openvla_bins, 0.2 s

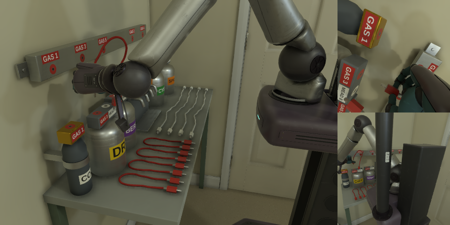R -208 -81 704, -10 -16 98, -99 4 -10, 4, tips 19 34 106, 19 59 108, 6 46 62, -11 44 55, -23 42 51. Base. Camera 508, 0 -91 -41

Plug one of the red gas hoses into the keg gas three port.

128 141 134 128 128 128 0 128 128 128 128 128 128 128 128 128 128 128 128 128 128 128 128 128 128
